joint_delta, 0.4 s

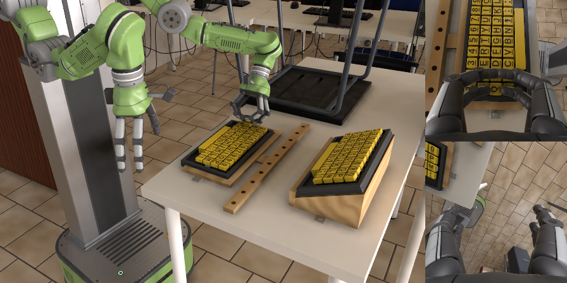R joints 1 0 28 91 108 163 162, 479 -197 210, 1 2 -100, 57 -82 -1, 126, tips 18 -74 147, 18 74 147, -18 74 147, -18 -74 147. L joints 34 -12 41 49 69 -115 11, 412 264 51, 8 -56 -83, -99 -15 0, 0, tips 18 9 127, 18 -4 126, -18 -16 131, -18 16 131. Torso joints 806. Base. Camera 1092 -634 653, -58 63 -51, 75 66 -4

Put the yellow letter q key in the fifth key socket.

R500502499499500499501500 L498513479491487523482500t500495497i500508494m500520488r500480488 B500500500
